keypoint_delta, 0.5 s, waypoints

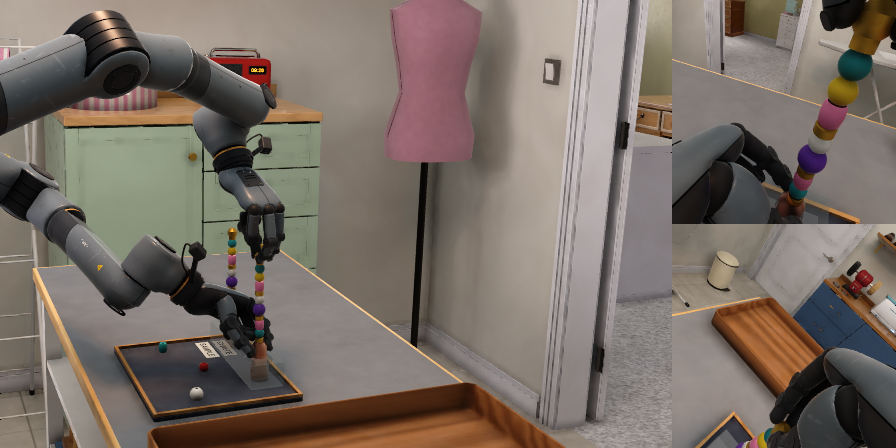R -104 413 1502, 0 100 0, 61 0 -79, 7, tips 16 35 123, 24 57 124, 6 61 124, -13 41 58. L -109 576 1507, 54 70 -47, -56 -12 -82, 9, tips 16 -28 123, 25 -63 125, 6 -45 64, -14 -43 56. Base. Camera 640, 1 23 97, 100 -4 0

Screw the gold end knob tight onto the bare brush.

R500500499518501497480501501t503515495i499494498m500491496r500501499 L500500500505501508495499493t504490498i499511497m500500500r500500500 B500500500
